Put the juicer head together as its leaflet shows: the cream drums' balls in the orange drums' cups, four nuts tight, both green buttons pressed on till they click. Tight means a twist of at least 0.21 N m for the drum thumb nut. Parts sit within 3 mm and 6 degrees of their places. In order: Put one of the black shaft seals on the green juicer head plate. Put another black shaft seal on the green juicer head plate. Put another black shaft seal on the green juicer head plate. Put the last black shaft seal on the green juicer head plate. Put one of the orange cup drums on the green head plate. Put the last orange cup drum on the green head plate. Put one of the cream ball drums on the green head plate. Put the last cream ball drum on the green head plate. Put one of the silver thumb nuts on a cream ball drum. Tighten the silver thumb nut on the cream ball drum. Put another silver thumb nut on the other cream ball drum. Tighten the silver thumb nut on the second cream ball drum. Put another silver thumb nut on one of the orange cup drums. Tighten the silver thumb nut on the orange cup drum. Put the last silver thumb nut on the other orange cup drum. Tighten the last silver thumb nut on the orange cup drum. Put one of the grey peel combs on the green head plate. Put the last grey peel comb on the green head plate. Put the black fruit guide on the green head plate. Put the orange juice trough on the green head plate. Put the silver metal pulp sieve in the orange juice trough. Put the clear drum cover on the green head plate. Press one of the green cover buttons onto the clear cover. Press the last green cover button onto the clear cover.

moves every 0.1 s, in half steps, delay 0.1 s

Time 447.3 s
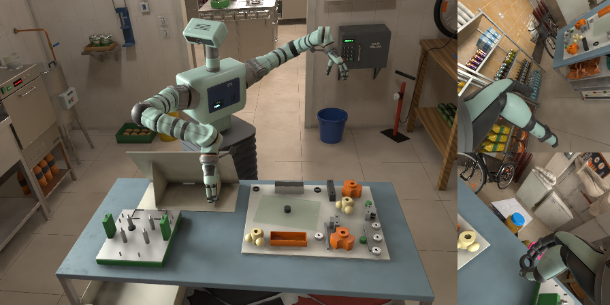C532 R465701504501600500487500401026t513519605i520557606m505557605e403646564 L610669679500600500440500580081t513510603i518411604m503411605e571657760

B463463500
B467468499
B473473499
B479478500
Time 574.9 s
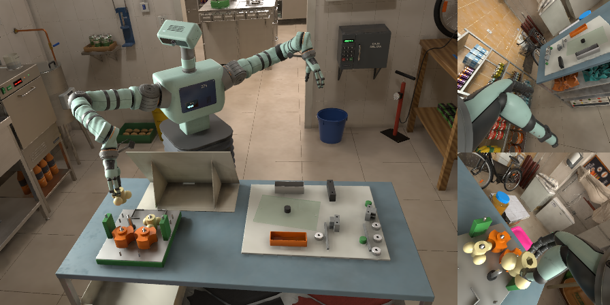C532 R381697517501600499506499400028t513518604i520559605m505559605e334644599 L583670662500600500452500588081t513510603i518411604m503411605e556657747

E626500
E609500
E577500
hold
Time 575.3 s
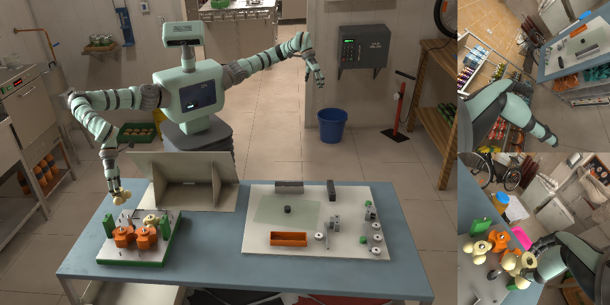C532 R381697517501600499506499400028t513518604i520559605m505559605e334644600 L583669662500600500452500588081t513510603i518411604m503411605e556657747

hold
hold
hold
hold
hold
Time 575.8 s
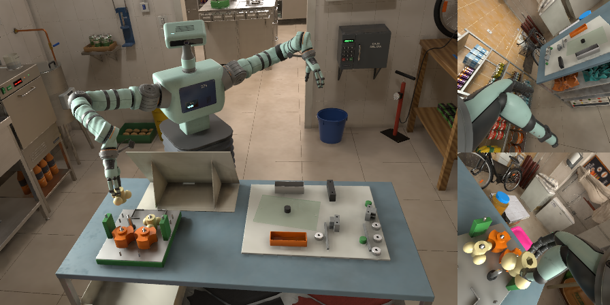C532 R381697517501600499506499400028t513518604i520559605m505559605e334644599 L583670662500600500452500588081t513510603i518411604m503411605e556657747

hold
R504518503
R506538503500502500500
R506544503498504498500
R506544503
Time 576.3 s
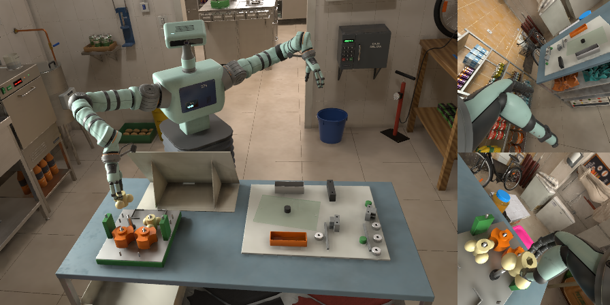C532 R382703517501600499505499400028t513518604i520559605m505559605e334645599 L583670662500600500452500588081t513510603i518411604m503411605e556657747

R504536503
R502526502500502500500
R500514502
R500506502
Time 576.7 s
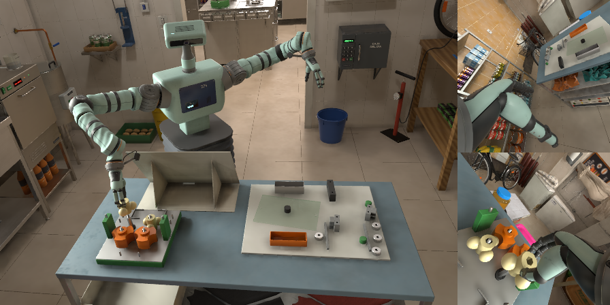C532 R383710517502600498504498400028t513518604i520559605m505559605e335648597 L583670662500600500452500588081t513510603i518411604m503411605e556657747

hold
hold
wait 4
R500498502
R500504500502500500500t501524493
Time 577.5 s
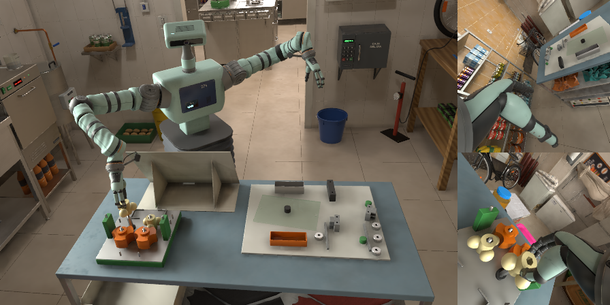C532 R383711517502600498504498400028t513518604i520559605m505559605e335648597 L583670662500600500452500588081t513510603i518411604m503411605e556657747

R500508500
R500508500
R500506502
R497508504
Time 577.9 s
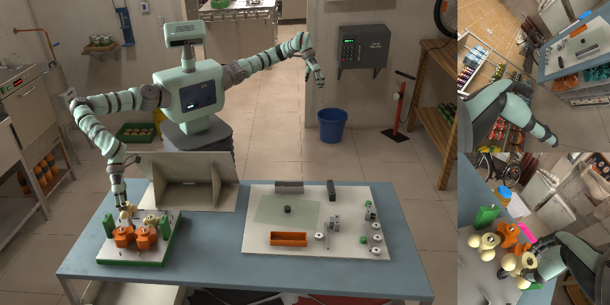C532 R383713517502600499504499400028t511518604i520559605m505559605e335649596 L583670662500600500452500588081t513510603i518411604m503411605e556657747

R497508504
R500508502
R500508502
R500508502t504524493
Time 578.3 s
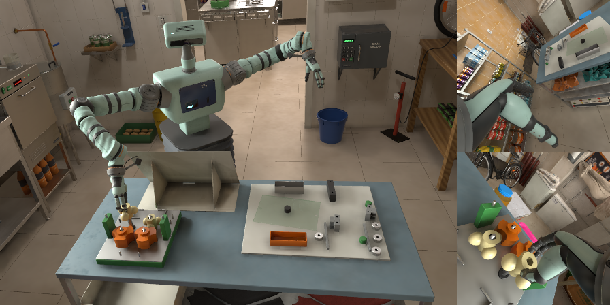C532 R383716517502600499504499400028t511518604i520559605m505559605e336650595 L583670662500600500452500588081t513510603i518411604m503411605e556657747

R500508502
R500508502
R498506502
hold
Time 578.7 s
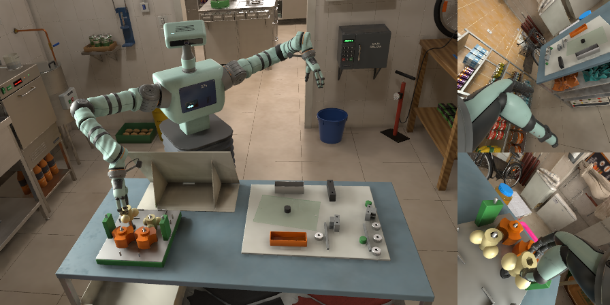C532 R383718517502600499504499400028t512518604i520559605m505559605e336651595 L583670662500600500452500588081t513510603i518411604m503411605e556657747

hold
R500506502
R500516502
R500522502500498500500
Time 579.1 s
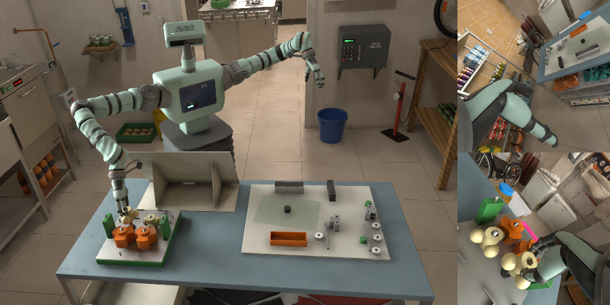C532 R383720517502600499504499400028t512518604i520559605m505559605e336651594 L583670662500600500452500588081t513510603i518411604m503411605e556657747

R500524502500496500500
R500524502500494500500
R498520502500494500500
R498512502500494500500
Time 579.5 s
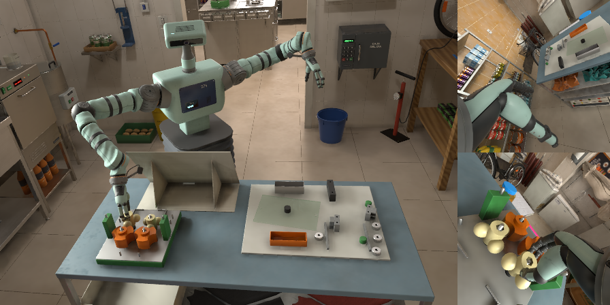C532 R383726517502600500507499400028t513518604i520559605m505559605e337653593 L583670662500600500452500588081t513510603i518411604m503411605e556657747

R500508502
R499506504
R500504502
hold
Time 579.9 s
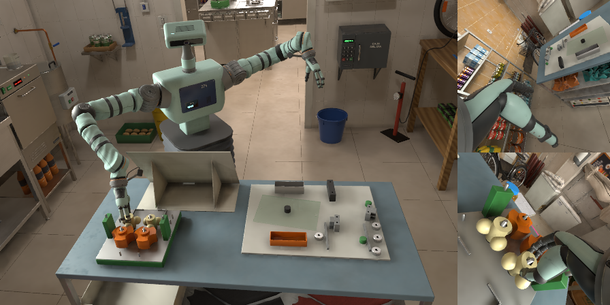C532 R383729517502600500509500400028t513518604i520559605m505559605e337655593 L583670662500600500452500588081t513510603i518411604m503411605e556657747

R500496502498498500500
hold
R500496502500500500500
hold
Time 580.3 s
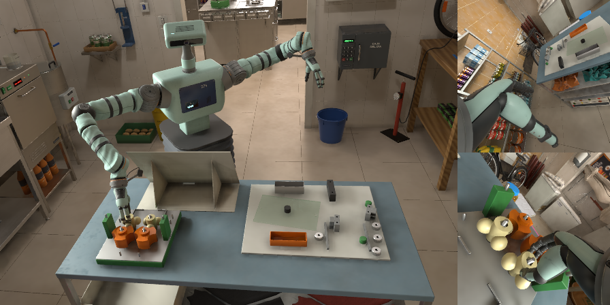C532 R383729517502600499510499401028t513518604i520559605m505559605e337655593 L583670662500600500452500588081t513510603i518411604m503411605e556657747

Rt501519495i498489497m500492497
Rt500506499i499496499m500497499
Rt500499500i500501500m500501500
Rt500499500i500501500m500501500
Rt500499500i500502500m500502500
Rt500498500i500502500m500502500
R498498502t500495500i500505500m500506500
Rt500493500i500507500m500508500
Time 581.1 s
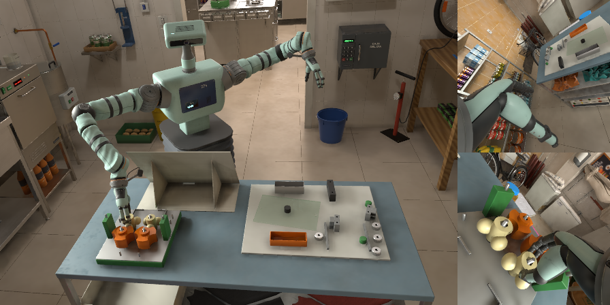C532 R383729517502600499510499400035t512515605i520562605m505562605e337655593 L583670662500600500452500588081t513510603i518411604m503411605e556657747

Rt500495500m500506500
Ri500503500
R502492502
R508474503500502500500
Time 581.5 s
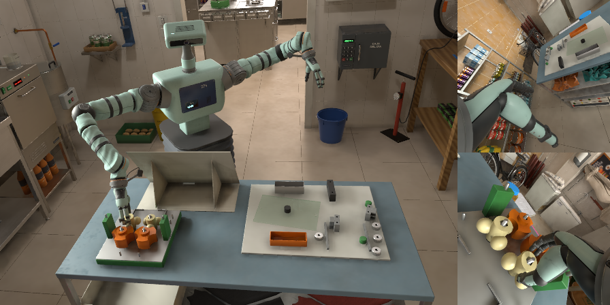C532 R383729517502600499510499400046t512510605i520569605m505569605e337655593 L583670662500600500452500588081t513510603i518411604m503411605e556657747

R520452503t500504500i500497500m501497500
R548446501500506500500i500498500m500498500
R575452500500508500500t501512498i499495499m500495499
R593464499500508500500t500502500i500499500m500499500
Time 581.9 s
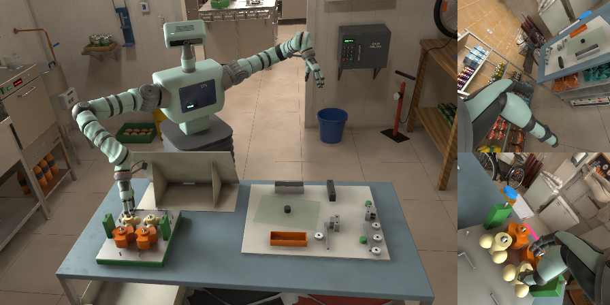C532 R391720517502600499507499400041t512513605i520567605m505567605e338653592 L583669662500600500452500588081t513510603i518411604m503411605e556657747

R603476498500510500500t501509499i499495499m500495499
R605484499500510502500t500496501i500500501m500500501e566508449
R605488501500508502500i500501500
R605488501500508500500
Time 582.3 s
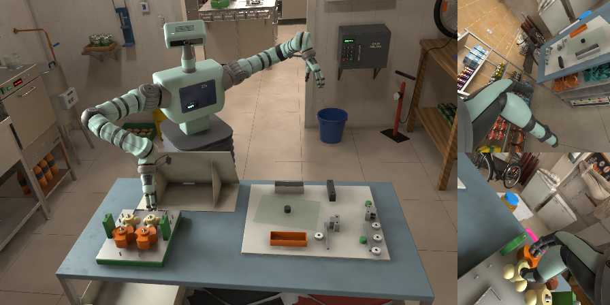C532 R414715516501600499499499400034t513518604i520564605m505564605e350655582 L583670662500600500452500588081t513510603i518411604m503411605e556657747

R605490501500510500500m500501500
R605490501500510500500
R605490501500508500500
R605490499500508500500
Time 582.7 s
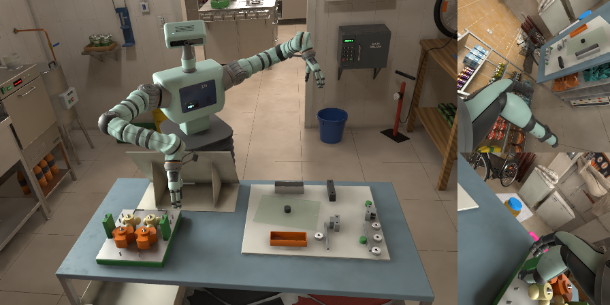C532 R437714516500600500492500400039t513514605i520565605m505565605e369657573 L583670662500600500452500588081t513510603i518411604m503411605e556657747

R605488499498510500500
R599490500498510500500
R591490501498508500500e603494502
R579490501498506500500
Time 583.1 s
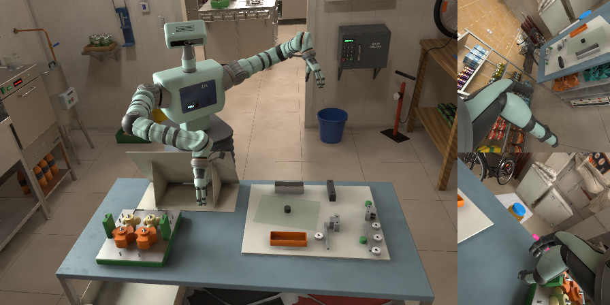C532 R460712516500600500485500401039t513514605i520565605m505565605e392658570 L583670662500600500452500588081t513510603i518411604m503411605e556657747

R565490499498506498500
R548494501
R532496500498502500500
R514498500
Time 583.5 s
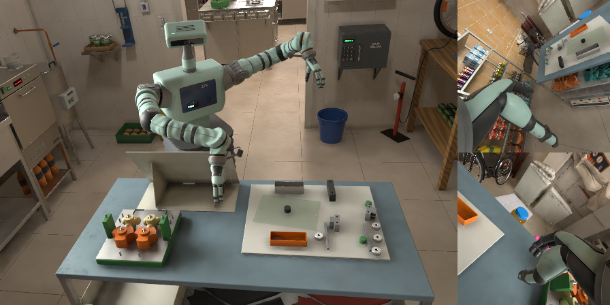C532 R474711516500600500481500402039t513514605i520565605m505565605e409658572 L583670662500600500452500588081t513510603i518411604m503411605e556657748

R502496500
hold
hold
hold
hold
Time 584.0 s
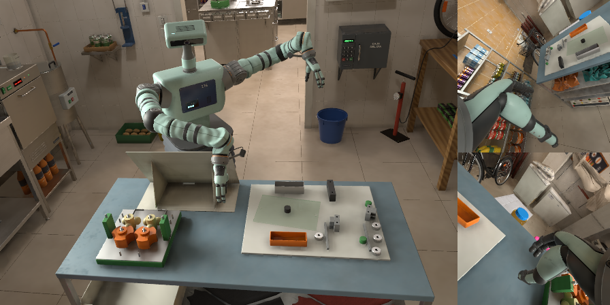C532 R475711516500600499481499402039t513514605i520565605m505565605e412658573 L583670662500600500452500588081t513510603i518411604m503411605e556657748

R496498499
R494498499
hold
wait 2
B501502499
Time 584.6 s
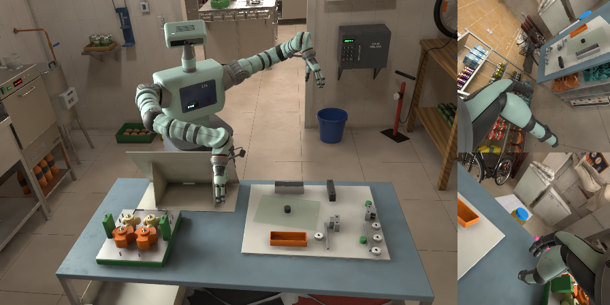C532 R475711516500600499481499402039t513514605i520565605m505565605e412658573 L583670662500600500452500588081t513510603i518411604m503411605e556657748

B505507498
B510514497
B516522496
B522530494
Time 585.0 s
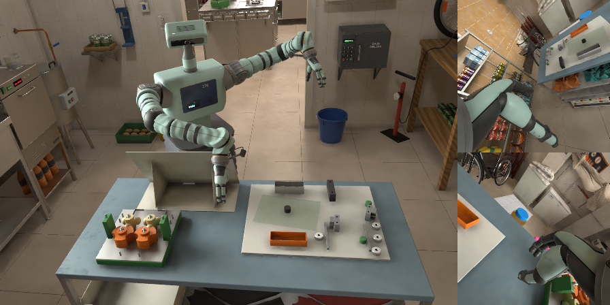C532 R477711515501600499480499402039t513514605i520565605m505565605e416658572 L585669661500600500453501588081t513510603i518411604m503411605e560657746

B526536493
B530542492
B533546490
B536550489
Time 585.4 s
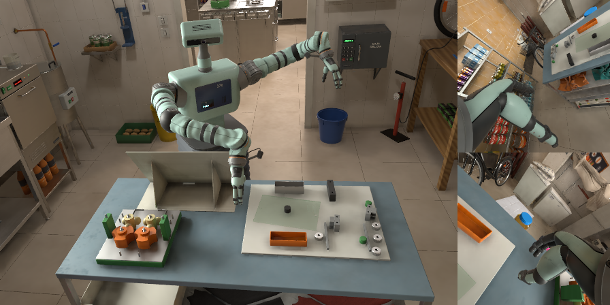C532 R490711512500600499479500402039t513514605i520565605m505565605e432658570 L602670656500600500454500589081t513510603i518411604m503411605e580657741

B539553489
B540555489
B540555489
B540555489
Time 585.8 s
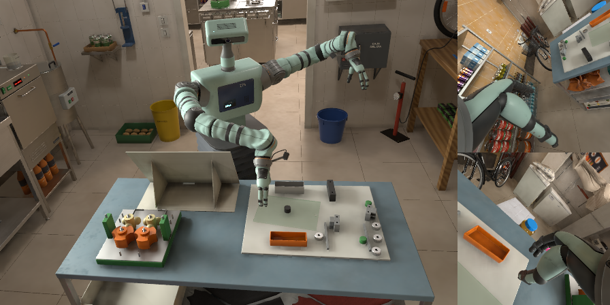C532 R515711506500600499475499403039t513514605i520565605m505565605e456658567 L632670646500600500457500591081t513510603i518411604m503411605e610657732

B539553489
B537550490
B533546491
B530542491
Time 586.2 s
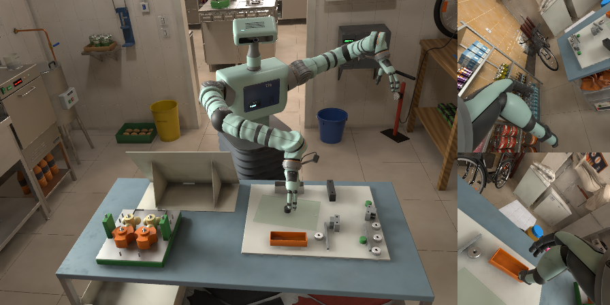C532 R539711499500600499472499404039t513514605i520565605m505565605e481658562 L660670635500600500460500592081t513510603i518411604m503411605e640657723

B527537492
B522530494
B516523496
B511516497
